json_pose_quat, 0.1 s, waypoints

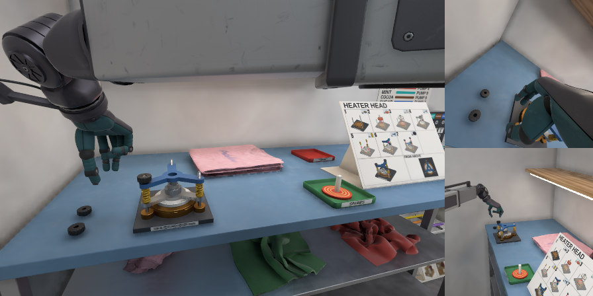R 492 580 133, 0 1 -100, 99 -12 0, 47, tips 15 16 122, 24 78 123, 6 79 122, -9 32 78, -18 32 70. Base. Camera 68 422 291, 95 -18 -26, -18 -98 2
{"arm": {"position": [0.492, 0.580, 0.133], "rotation": [0.005, -0.748, -0.663, -0.004], "gripper": 0.047, "thumb": [0.015, 0.016, 0.122], "index": [0.024, 0.078, 0.123], "middle": [0.006, 0.079, 0.122], "ring": [-0.009, 0.032, 0.078], "little": [-0.018, 0.032, 0.070]}, "base": [0.000, 0.000, 0.000]}

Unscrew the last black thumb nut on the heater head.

{"arm": {"position": [0.499, 0.537, 0.143], "rotation": [0.002, -0.926, -0.376, 0.002], "gripper": 0.048, "thumb": [0.015, 0.016, 0.123], "index": [0.024, 0.079, 0.123], "ring": [-0.009, 0.031, 0.078], "little": [-0.018, 0.032, 0.071]}}
